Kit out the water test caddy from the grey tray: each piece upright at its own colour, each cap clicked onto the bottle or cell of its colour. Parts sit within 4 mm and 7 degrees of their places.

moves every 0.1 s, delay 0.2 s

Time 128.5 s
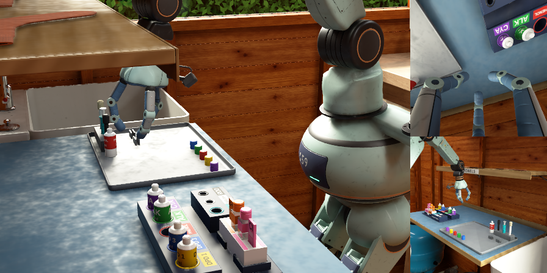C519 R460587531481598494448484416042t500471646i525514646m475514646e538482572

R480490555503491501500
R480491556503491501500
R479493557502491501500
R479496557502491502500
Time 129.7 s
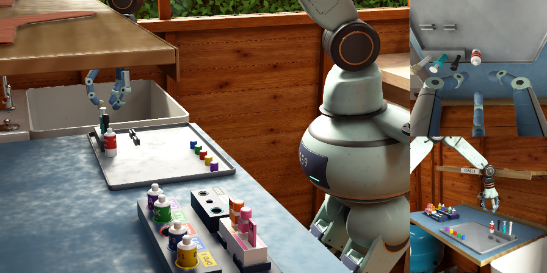C519 R438596594479597492480488403042t500471646i525514646m475514646e524488595

R500513500
hold
hold
hold
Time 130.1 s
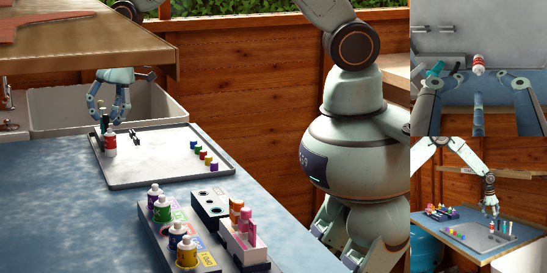C519 R438603594479597493479488403042t500471646i525514646m475514646e521491595

R500507500
R500514500
R500520500
R500523500
R500520499
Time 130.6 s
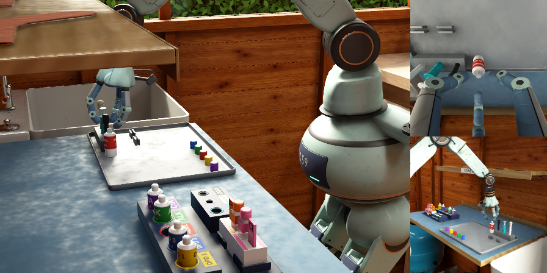C519 R438607594479597493479488403042t500471646i525514646m475514646e519493595

R500516500
R500508500
hold
hold
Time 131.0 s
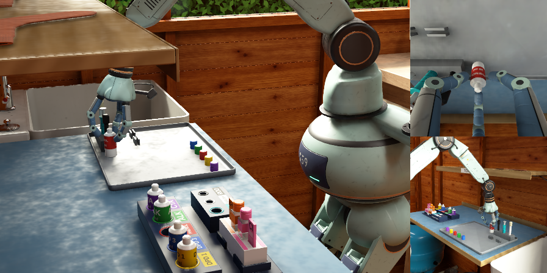C519 R438615594479597493479488403042t500471646i525514646m475514646e516496595

Rt500504500i496498500m503498500
R500501500
Rt500504500i496498500m503498500
R500500500t500504500i496498500m503498500
Rt500504500i496498500m503498500
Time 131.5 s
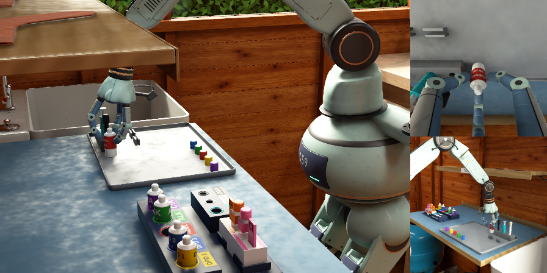C519 R438615594479597493479488403035t500475646i522513646m477513646e516496595

Rt500504500i496498500m503498500
Rt500504500i496498500m503498500
Rt500499500i499499500m500501500
Rt500503498i494496497m505497498
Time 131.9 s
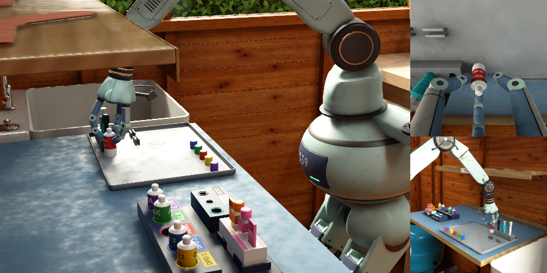C519 R438615594479597493479488403028t500478647i519511647m480511646e516496595

Rt500508496i489493494m510494495
Rt500511495i486492492m514492493
Ri487493493m513493494
Rt500510496m512494495
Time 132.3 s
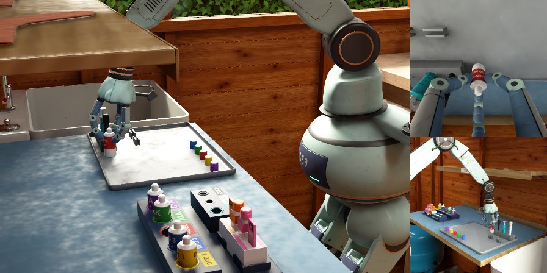C519 R438615594479597493479488403026t500479646i517510646m481510646e516496595

Ri488493494
hold
R501498499
R502491494
R505484487
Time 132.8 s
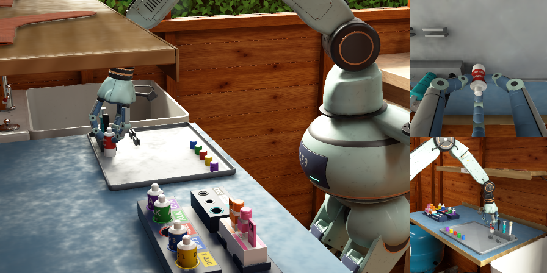C519 R438615594479597493479488403025t500480646i517510646m481510646e516496595

R511483472501500500500
R516484458
R519485448
R520487444
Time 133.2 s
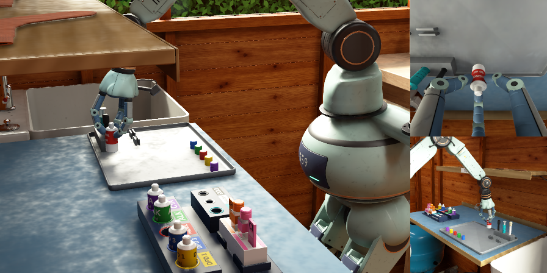C519 R442608582478597494479489403025t500480646i517510646m481510646e522491590

R521487442500500499500
R521487443
R522487442
R522487442500499499500
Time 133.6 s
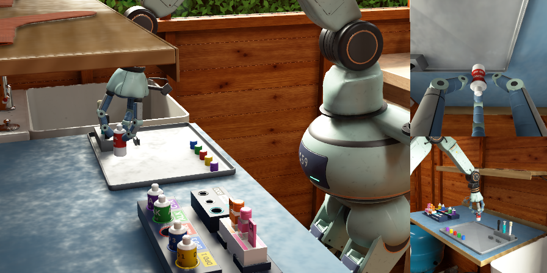C519 R451602558479598495479490403025t500480646i517510646m481510646e529486580

R521487443
R521487444500500499500
R521487443
R521487443
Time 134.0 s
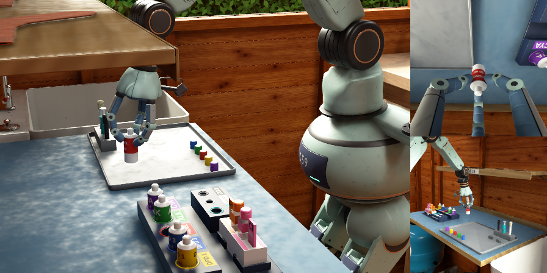C519 R460597532480598495479491403025t500480646i517510646m481510646e535485571

R522487442499500499500
R522488442i488492494m512493494
R522491442500500499500
R521495442
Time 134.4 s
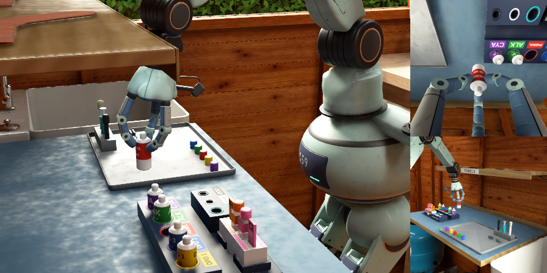C519 R470591507481598495479491403025t500480646i517510646m482510646e538487561

R521503443
R520511447
R515521461500500499500
R509529475
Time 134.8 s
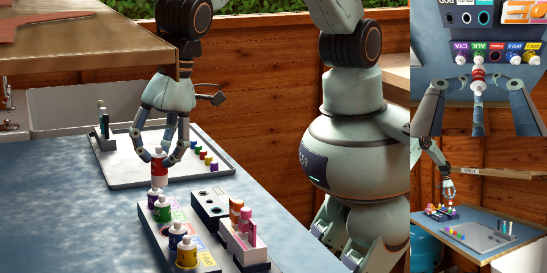C519 R479592483481598496479492403025t500479646i517510646m482510645e540494547

R504530488
R501524496
R500514500
hold
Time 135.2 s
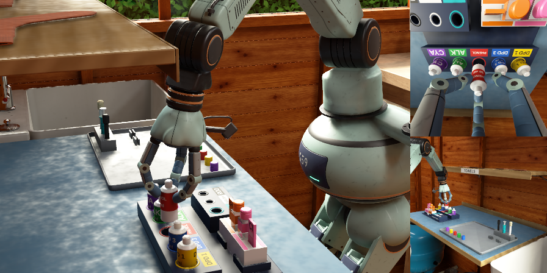C519 R481604476482598496479492403025t500479646i517510646m482510645e538502540

hold
hold
hold
R500502500499500499500m511492495
R500505500
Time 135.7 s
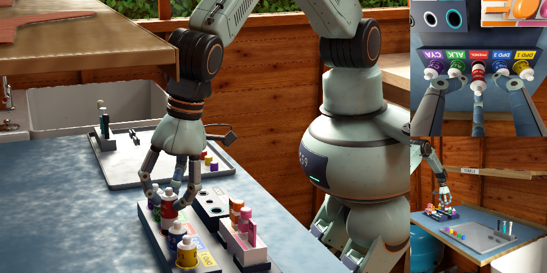C519 R481605476482598496479492403025t500479646i517510646m482510645e537502540

R500507500
R500507500
R500509500
R500510500
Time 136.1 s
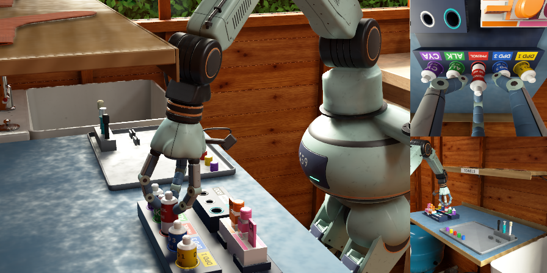C519 R481608476483598495479491403025t500479646i517510646m481510646e537503540

R500511500t500508497i490494496m509494496
R500511500t500507498i493495497m507496497
R500509500
R500507500t500507497i492495496
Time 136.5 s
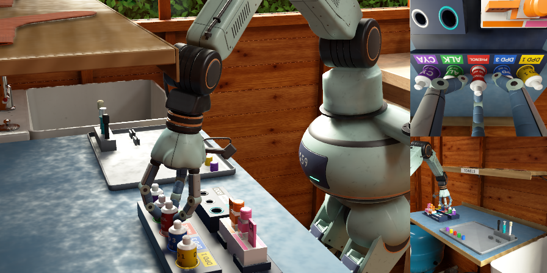C519 R481612476483598495479491403025t500479646i518510646m481510646e536505539

hold
R500501500
hold
hold
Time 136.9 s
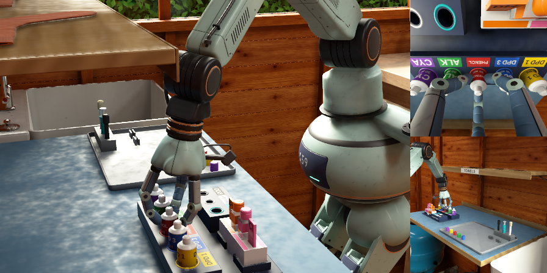C519 R481614476483598495479491403025t500479646i518510646m481510646e535506538

Rt500504498i496497498m504497498
R500499500t500500501i500499500m501500500
R500498500t500498500i502501500m498501500
R500496500t500496500i503502500m496502500
R500489500i503502500
R500481500i503502500m498501500
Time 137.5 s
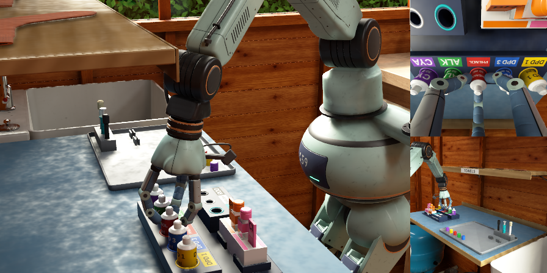C519 R481613476483598495479491403030t500476646i520511646m479511646e536506539

R500476500t500499500
R501476500t500499500i502501500m500501501
R501485500t500499500i501501500m499501501
hold
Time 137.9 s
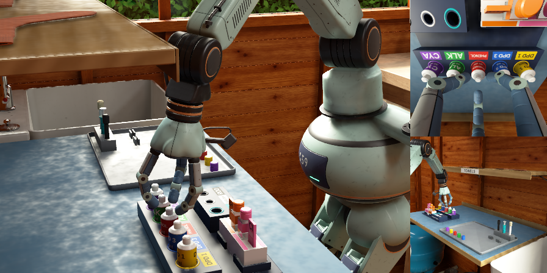C519 R481604476483598495479491403036t500474646i523512647m477512646e538502541

hold
hold
R501496509500502499500t500502500i497499499m503499499
R503493520499505499500t500505498i493496497m508496497
R505496533498509500500t500501499i498499499m503499499
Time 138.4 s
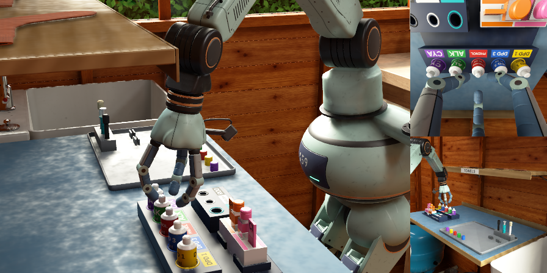C519 R482603476483598495478491403037t500474646i523513647m477513647e538500542

R507502544498512500500t500505499i494497498m506496498
R509505551497515499500t500500501i500500501m500500501
R510506555497517499500t500504499i495497498m505497498
R510507556497517499500t500498501i503502502m496502502
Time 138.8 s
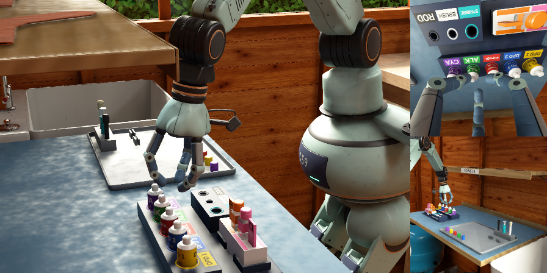C519 R484602492483598495464488407025t500478645i518510645m483510645e541490553

R510507556497516499500
R510507558498517499500
R510507558498517499500i502501501
R510508557497517499500
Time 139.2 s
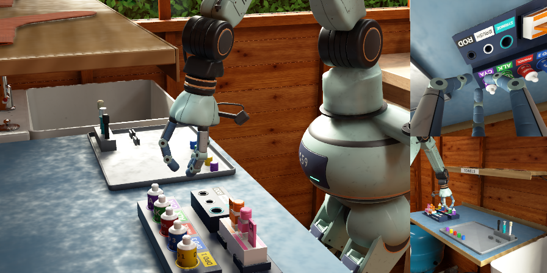C519 R489605516482598494442484420029t500477646i519511646m481511646e544481566

R510507556497517499500
R510507557498517499500
R510507558498517499500
R510507556497516499500
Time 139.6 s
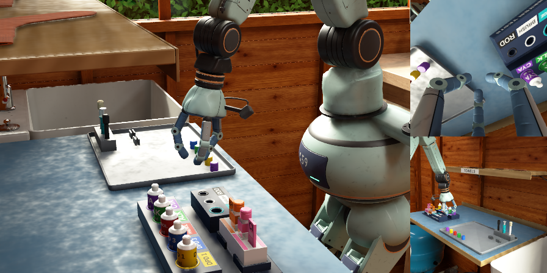C519 R493608541481598493423481439031t500477646i520512647m479512647e547476577

R509507551497515499500
R508508546498514499500
R506508538499512500500
R504510528500508500500
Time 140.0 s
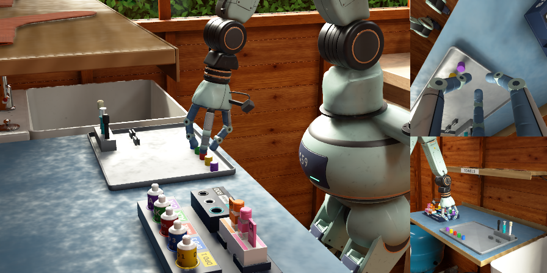C519 R498611565481598493410480460031t500477646i520512647m479512647e549474585

R502512519500505500500
R501508509
R500503503
hold
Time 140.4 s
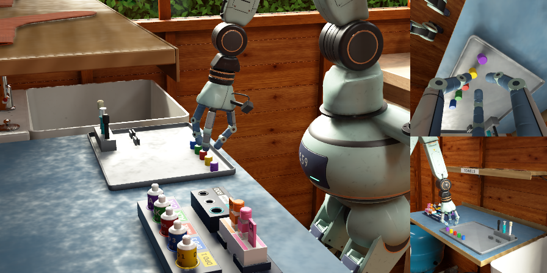C519 R500615576480598494407480471031t500477646i520512647m479512647e546475587

hold
R500505501
R500510501
R500513500499500499500
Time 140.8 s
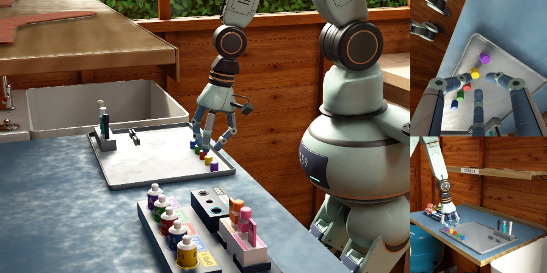C519 R500616576480598494407479470031t500477646i520512647m479512647e545475587

R500513500
R500510501
R500506501
hold
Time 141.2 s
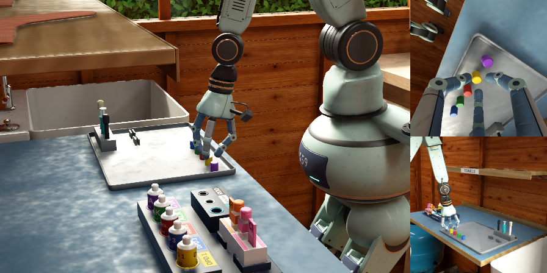C519 R500621576481598494406481471031t500477646i520512647m479512647e540478586

hold
hold
hold
R500500500500500501500
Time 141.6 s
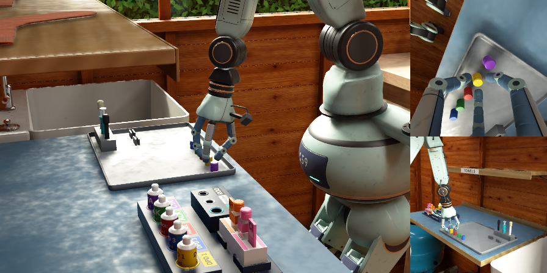C519 R500622576481598494406481471031t500477646i520512647m479512647e539478586

hold
hold
R500500500500500500500
R499500501
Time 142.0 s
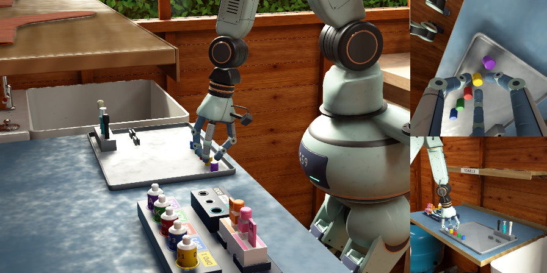C519 R500622576481598494407480471031t500477646i520512647m479512647e539478585

R498500501 B499501500
R497500502 B497503500
R496499502 B496504500
R495499502 B496504500
R493500503 B495505500
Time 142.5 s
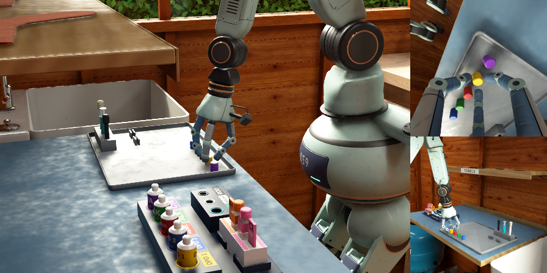C519 R500622577481598494407480471031t500477646i520512647m479512647e540479585

R492501504 B494506500
R492500505 B493507500
R491500505 B493508500
R491500505 B493508500
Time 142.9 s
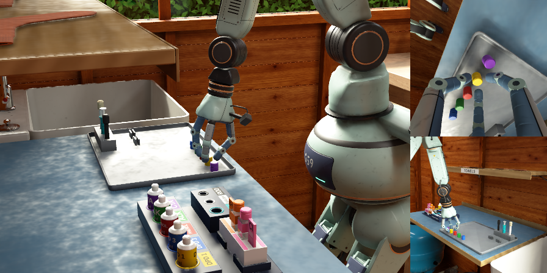C519 R499622577481598494407480471031t500477646i520512647m479512647e542479585

R490500505 B492508500
R489500506 B492508500
R490500506 B492508500
R490500505 B492509500
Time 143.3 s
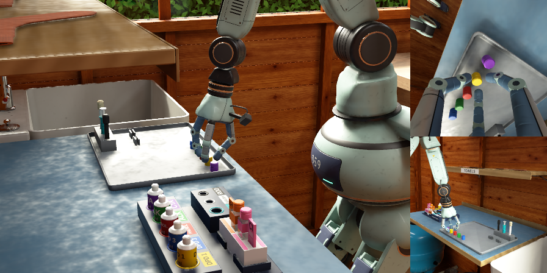C519 R499622576481598494407480471031t500477646i520512647m479512647e544480583

R490500505 B492509500
R490500505 B492508501
R491500505 B493507501
R491500506 B493507500
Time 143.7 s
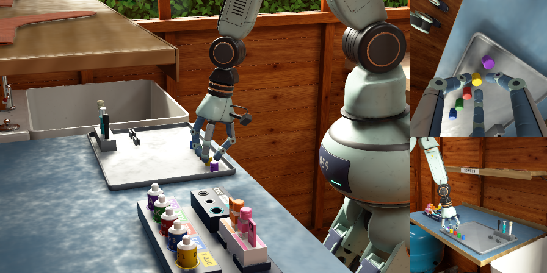C519 R499622576481598494407480470031t500477646i520512647m479512647e547481582

R491500505 B494507500
R493500503 B495506500
R495500502 B495505500
R495500503 B496504500
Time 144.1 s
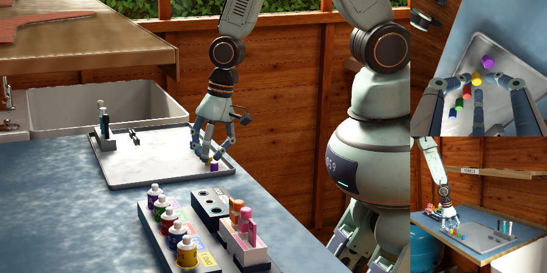C519 R499622576481598494407480470031t500477646i520512647m479512647e549482581

R496500503 B497503500
R497500501 B498502500
hold
hold
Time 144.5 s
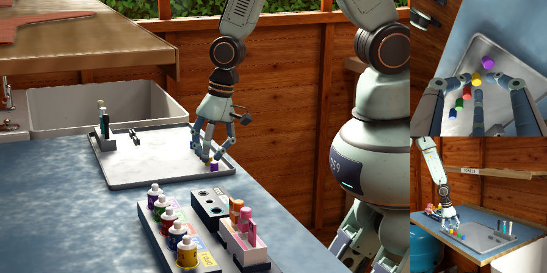C519 R499622576481598494407480470031t500477646i520512647m479512647e550483580

hold
R501503501
R502506502
R502505502
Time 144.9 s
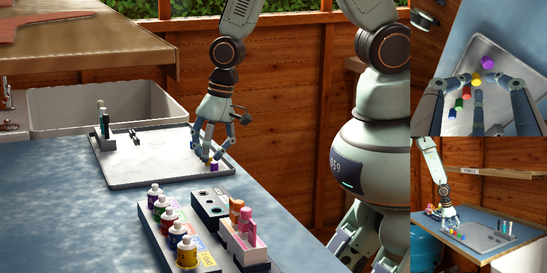C519 R499622576481598494407480470031t500477646i520512647m479512647e550483580

hold
hold
hold
Rt500504500i496497500m505498500
hold
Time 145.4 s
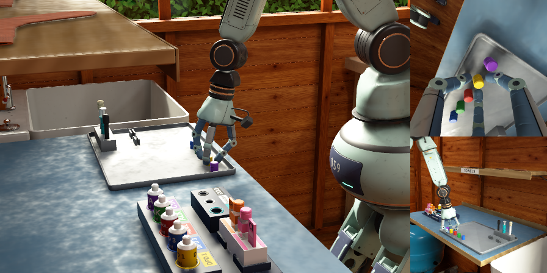C519 R500624576481598494407480470031t500477646i520512647m479512647e549484580

Rt500504500i495497500m505497500
Rt500504500i495498500m505497500
Rt500504500i495498500m505497500
Rt500504501i495497500m505497500
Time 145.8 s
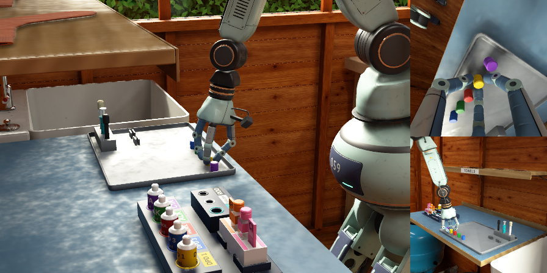C519 R500624576481598494407480470020t500481646i515509647m485509647e549484580

Rt500501499i497498498m503498498
Rt500506496i491494494m509495494
Rt500511494i485491491m515491491
Rt500513494i484491491m516491491
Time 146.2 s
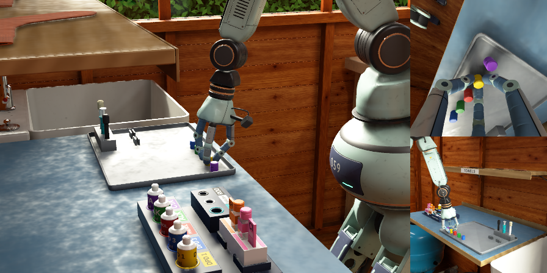C519 R500624576481598494407480470016t500483646i513508647m487507646e549483580

hold
hold
R499489498i485491491
R499478493m515492491
